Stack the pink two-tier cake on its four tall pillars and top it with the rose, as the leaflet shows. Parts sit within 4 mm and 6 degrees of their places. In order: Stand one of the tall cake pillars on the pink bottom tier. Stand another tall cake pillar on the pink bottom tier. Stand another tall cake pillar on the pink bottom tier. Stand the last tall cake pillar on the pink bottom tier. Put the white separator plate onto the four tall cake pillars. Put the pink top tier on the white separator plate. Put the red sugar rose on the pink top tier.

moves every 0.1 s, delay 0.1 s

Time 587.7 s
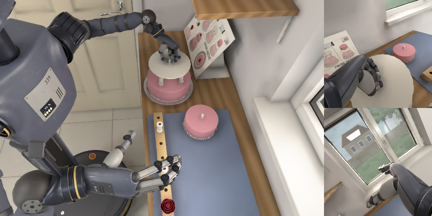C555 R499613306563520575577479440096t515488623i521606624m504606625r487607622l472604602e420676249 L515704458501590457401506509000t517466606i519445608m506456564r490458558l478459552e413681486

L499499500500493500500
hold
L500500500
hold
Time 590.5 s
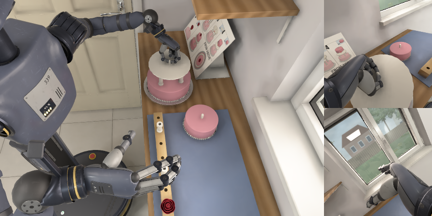C555 R498613305563520575577479440096t515488623i521606624m504606625r487607622l472604602e419676249 L515705458497591459402506520000t518466606i519445608m506456564r490458558l478459552e415679488

Lt500502500i500498500
Lt500504501i500497499
L500500500t500505501i499496499
Lt500506500i499491500m500501504r500500502l500501502
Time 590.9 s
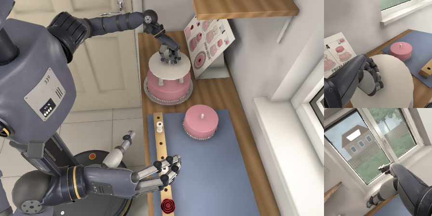C555 R498613305563520575577479440096t515488623i521606624m504606625r487607622l472604602e419676249 L515705458498591459402506519004t518468607i519442608m506456564r490458558l478459552e415679487

Lt500503499m500501507l501503503
Lm500501507r500501506l501502504
Lm500500505l501502503
Lm500500503r500501504l500500502
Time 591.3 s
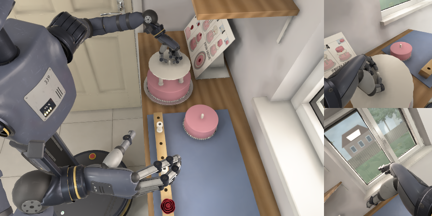C555 R498613305563520575577479440096t515488623i521606624m504606625r487607622l472604602e419676249 L515705458498591459402506519013t518473606i518434608m506457571r490459561l479461555e415679487

L500499500r500500502l500500502
Lr500500502
Lm500500501l500500502
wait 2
L500490501t500501500i500499500
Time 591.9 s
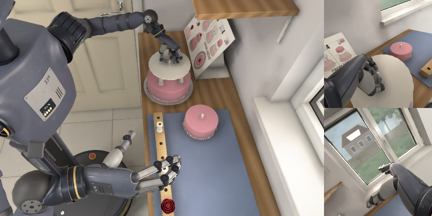C555 R498613305563520575577479440096t515488623i521606624m504606625r487607622l472604602e419676249 L515705458498591459402506519013t518473606i518434608m506457574r490459566l478461559e415679487

L500480500
L501478487499496499500
L502482470498491499500
L506489458498487499500
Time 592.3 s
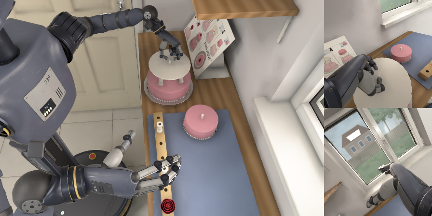C555 R499613306563520575577479440096t515488623i521606624m504606625r487607622l472604602e419676249 L515699456499591458402507516014t518474606i518433608m506457574r490459566l478461559e416678488

L511496451497485500500
L515503450496484499500
L519508452496483499500
L522513455496483499500
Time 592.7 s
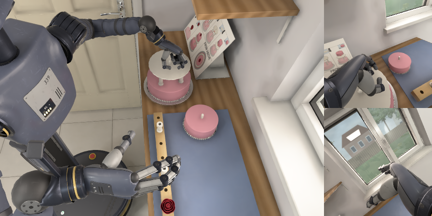C555 R498613305563520575577479440096t515488623i521606624m504606625r487607622l472604602e419676249 L520697437509589456400508495014t518474606i518433608m506457574r490459566l478461559e421681487

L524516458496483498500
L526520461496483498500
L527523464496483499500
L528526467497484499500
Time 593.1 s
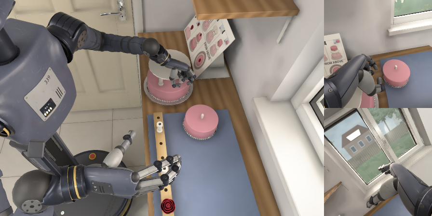C555 R499613306563521575577479440096t515488623i521606624m504606625r487607622l472604602e420676249 L530703419522586455405508471014t518474606i518433608m506457574r490459566l478461559e434692476

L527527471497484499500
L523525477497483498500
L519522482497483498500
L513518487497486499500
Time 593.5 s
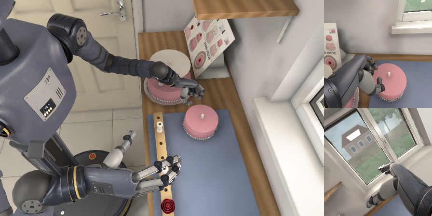C555 R499613305563521575577479440096t515488623i521606624m504606625r487607622l472604602e419676249 L542714406534584457415508448014t518474606i518433608m506457574r490459566l478461559e441706455

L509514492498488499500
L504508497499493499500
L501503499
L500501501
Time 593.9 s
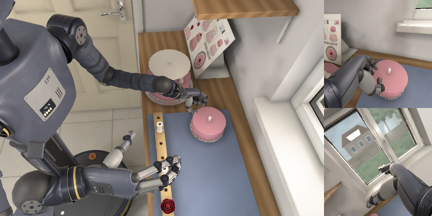C555 R499613305563520575577479440096t515488623i521606624m504606625r487607622l472604602e419676249 L547720402542582461425507435014t518474606i518433608m506457574r490459566l478461559e442710443

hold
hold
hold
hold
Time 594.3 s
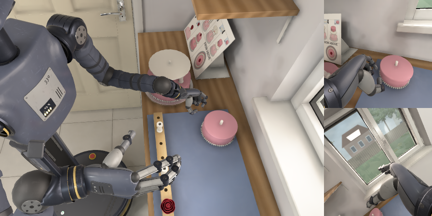C555 R498613305563520575577479440096t515488623i521606624m504606625r487607622l472604602e419676249 L547720402542582461425507434014t518474606i518433608m506457574r490459566l478461559e441710443

L509499499
L518498497500500501500
L526495493500501501500
L531494490
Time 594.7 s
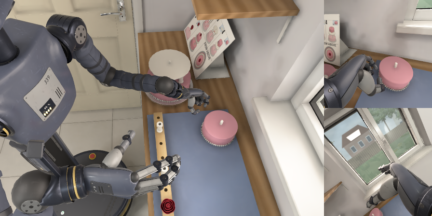C555 R498613306563520575577479440096t515488623i521606624m504606625r487607622l472604602e419676249 L551719402542582461425507434014t518474606i518433608m506457574r490459566l478461559e445710441

L530496489499501500500
L525500489e523494490
L518504491500501500500
L512506494
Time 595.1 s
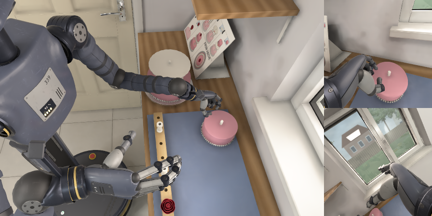C555 R499613305563520575577479440096t515488623i521606624m504606625r487607622l472604602e419676249 L563718397540582459424506436014t518474606i518433608m506457574r490459566l478461559e456708436

L505505496
hold
L500500500
hold
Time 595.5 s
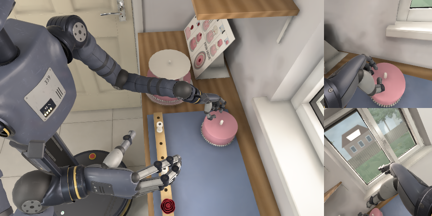C555 R499613305563520575577479440096t515488623i521606624m504606625r487607622l472604602e420676249 L566720395540582459423506436014t518474606i518433608m506457574r490459566l478461559e458707434

L501501500
L505506496
L509511491
L511513490
L510512490t500496500i500504500
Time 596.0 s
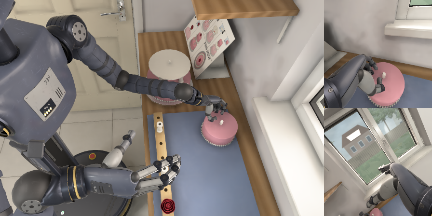C555 R498613306563520575577479440096t515488623i521606624m504606625r487607622l472604602e420676249 L568723393540582459423506436014t518474606i518433608m506457574r490459566l478461559e460707432

L507511492t500495500i500505500
L505509495i500505500
L503506497i501505500
L502504498t500498500i501505500
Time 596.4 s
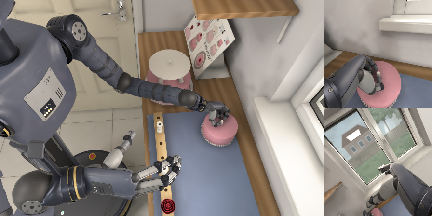C555 R499613305563520575577479440096t515488623i521606624m504606625r487607622l472604602e420676249 L572727390540582459423506436008t518470606i518437608m506457574r490459566l478461559e462706429

Lt500498500i501505500
Lt500497500i500505500
Lt500497500i500505500
Lt500499500i500501500
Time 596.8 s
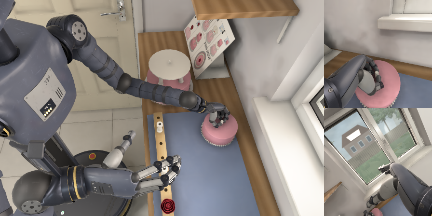C555 R499613305563520575577479440096t515488623i521606624m504606625r487607622l472604602e420676249 L572728390540582459423506436002t518467606i519443608m506457574r490459566l478461559e462706428

Lt500499499i501502498m500500499
Lt500497497i501505496m500500497r500500497l501499498
Lt500495497i501506496l501499497
Lm500500497r500500497
Lt500494498i501507497m500500497r500500497l501499498
Lm500500497l501499498
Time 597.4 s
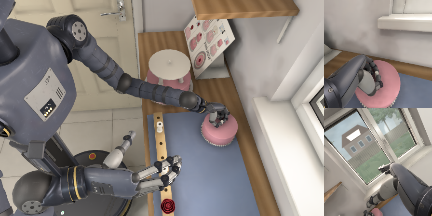C555 R499613305563520575577479440096t515488623i521606624m504606625r487607622l472604602e420676249 L572729389540582459423506436000t518466606i519444608m507457571r490459563l479460556e462706428

Lm500500497r500500497l500500498
Lt501494497m500500497l500500498
L499499500i502507496m500500497r500499497l500500498
L499494500m500500497l500499498
L499486501500501500500
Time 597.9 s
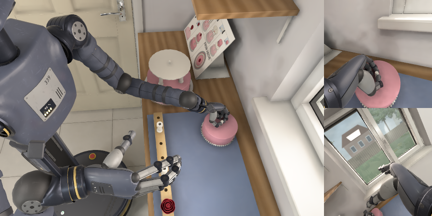C555 R499613305563520575577479440096t515488623i521606624m504606625r487607622l472604602e420676249 L572728390540582459423506436000t518466606i519444608m507457566r490459559l479460553e462706428

L498474504t500493497i500508496m500499498r500499498l500499498
L494465507500502499500
L489459513500503500500e503495519
L484456520500504500500e502494525
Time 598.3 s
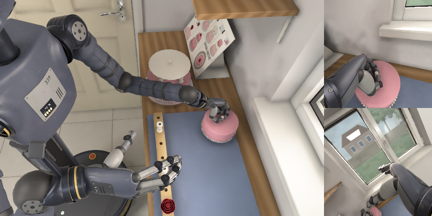C555 R499613305563520575577479440096t515488623i521606624m504606625r487607622l472604602e420676249 L571720391540582459422506437000t517465606i519445608m507456564r490458557l478459551e463706430

L480457525500504500500e498495528
L477460527500504500500e496495529
L475462530500504500500
L473465532500505501500
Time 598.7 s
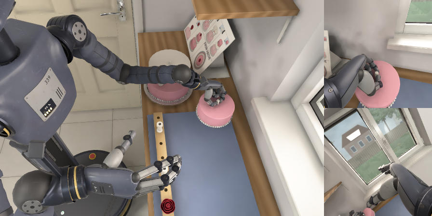C555 R499613306563520575577479440096t515488623i521606624m504606625r487607622l472604602e420676249 L563702401538582457419507441000t517465606i519445609m507456563r490458556l478459551e462703441

L472467534500505501500
L471470535500504500500
L470474537500504500500
L470476538500504500500
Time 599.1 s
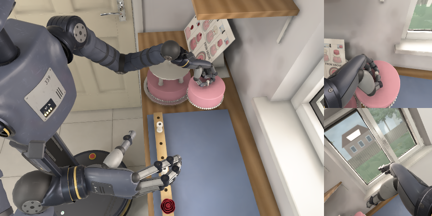C555 R499613305563520575577479440096t515488623i521606624m504606625r487607622l472604602e420676249 L551688414535582454416506447000t517465606i519445609m507456563r490458556l478459551e457701454

L469478538500504500500
L468481539500504501500
L467485540500504501500t503493497m500499499r500499499
L467488541500504500500
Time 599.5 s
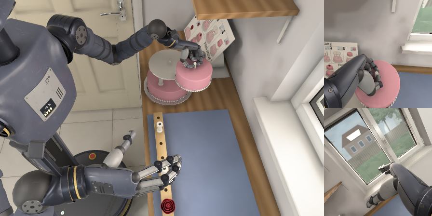C555 R499613306563520575577479440096t515488623i521606624m504606625r487607622l472604602e420676249 L538680430532582452413506452000t517465606i519445609m507456563r490458556l478459551e447698466

L467493541500504500500
L468497539500504500500
L472501534500504501500
L477504529500504501500
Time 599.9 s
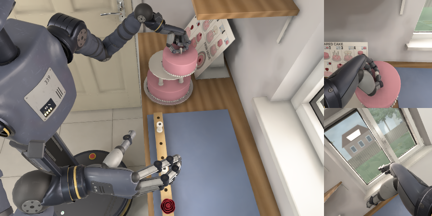C555 R499613306563520575577479440096t515488623i521606624m504606625r487607622l472604602e420676249 L524676447530582451410507457001t518466606i519445609m507455562r490457556l478458551e433698470

L483508522500504500500
L489510514
L495507507
hold
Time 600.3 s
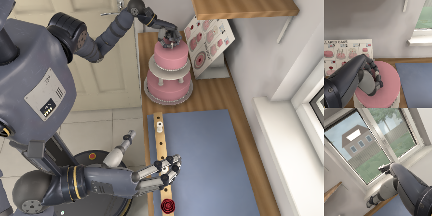C555 R499613306563520575577479440096t515488623i521606624m504606625r487607622l472604602e420676249 L517680456527582449408507462001t518466606i519445609m507455562r490457556l478458551e425700468

hold
hold
L498502501
L498505502
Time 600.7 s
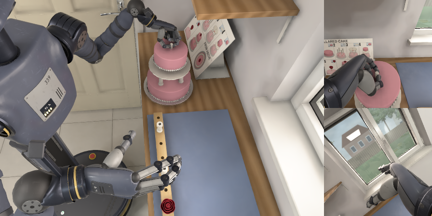C555 R499613305563520575577479440096t515488623i521606624m504606625r487607622l472604602e420676249 L516680457527582449408506461001t518466606i519445609m507455562r490457556l478458551e424700468

L498508502
L499510501
L500511500
L500509499
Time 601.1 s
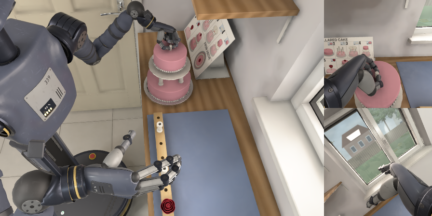C555 R499613306563520575577479440096t515488623i521606624m504606625r487607622l472604602e420676249 L516684458527582449408506461001t518466606i519445609m507455562r490457556l478458551e422701466

L499507500
L499505500
L499503500
hold
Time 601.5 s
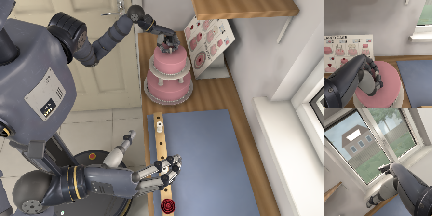C555 R499613306563520575577479440096t515488623i521606624m504606625r487607622l472604602e420676249 L516688458527582449408506461001t518466606i519445608m507455562r490457556l478458551e420702464

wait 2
L500500500t500496499i501504498
Lt500499500i500501500
Lt500502500i500499500
Lt500503501i499497500
Lt500504500i499496499
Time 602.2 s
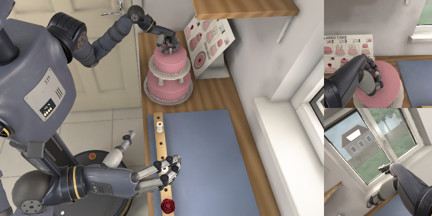C555 R498613305563520575577479440096t515488623i521606624m504606625r487607622l472604602e420676249 L516688458527582449408507461003t518467607i518444609m507455562r490457556l478458551e420702464

Lt500507500i499490499m500501503r500501502l500501501
Lt500506500i499490499m500501506r500504503l501502505
Lt499503500r500502506l500501504
L500499500m500500506r500501504l500501503
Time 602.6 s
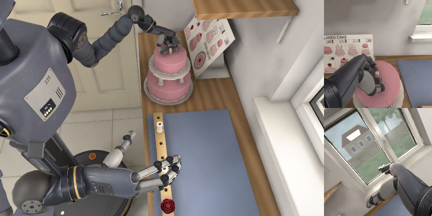C555 R498613305563520575577479440096t515488623i521606624m504606625r487607622l472604602e420676249 L516688458527582449408506461015t518474607i517434608m507456567r490460558l479460554e420702464

Lt500499499m500500506r500500503l500501504
L500499500500501500500r500500502l501501504
Lr500500502
Lr500500502
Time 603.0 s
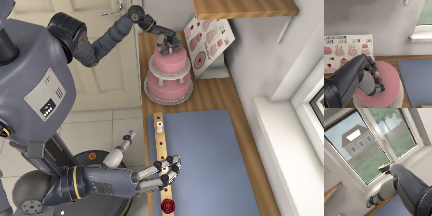C555 R499613305563520575577479440096t515488623i521606624m504606625r487607622l472604602e420676249 L516688458527582449408506462015t517474606i517432608m507456573r490460563l479461558e420702464

Lr500500502l500500501
Lm500501501r500500502
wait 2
L499491502
L498482502
L498477493499503501500
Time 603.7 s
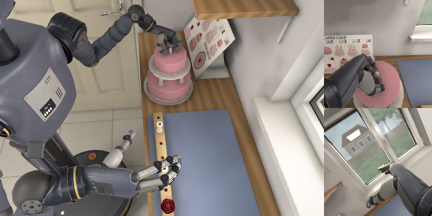C555 R499613305563520575577479440096t515488623i521606624m504606625r487607622l472604602e420676249 L516686458526582449408506462014t517473606i517432608m507457574r490460565l479461559e420702465

L498476480498507501500
L500479467498509501500
L501486460498510501500
L502499462497511501500
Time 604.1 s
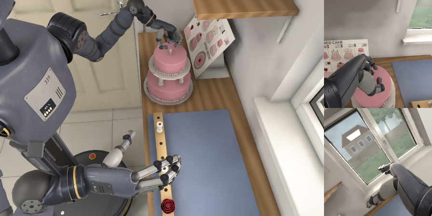C555 R498613306563520575577479440096t515488623i521606624m504606625r487607622l472604602e420676249 L515677450521581446405505470014t517473606i517432608m507457574r490460565l479461559e427698470

L503511469497511501500
L504518477497510501500
L503518484497509500500
L502511491498506500500
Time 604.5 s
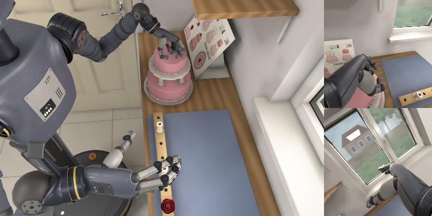C555 R498613305563520575577479440096t515488623i521606624m504606625r487607622l472604602e420676249 L516680436511579440401502485014t518473606i517432608m507457574r490460565l479461559e430699469

hold
hold
hold
Lt500501501i500499502
Lt500506509i500492511m499499511
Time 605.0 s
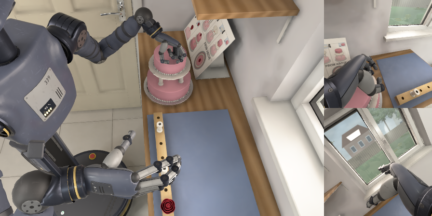C555 R498613305563520575577479440096t515488623i521606624m504606625r487607622l472604602e420676249 L516683434508578438401502490014t518473606i517432608m507457574r490460565l479461559e429700468

Lt500518517i500477517m498487534
Lt501529516i504468513m499456547
Lt499529508i506476505m501442537
Lt498521500i506490500m502452515
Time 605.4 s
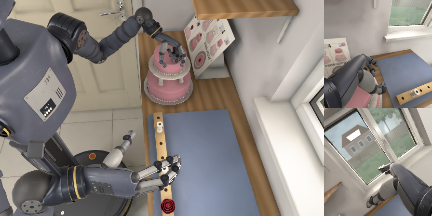C555 R499613305563520575577479440096t515488623i521606624m504606625r487607622l472604602e420676249 L516683434508578438401502490051t518491623i518408625m505443610r490460565l479461559e429700468

Lt497510498i503495499m501475501
hold
hold
L499491502t500491501i500507501m500505500
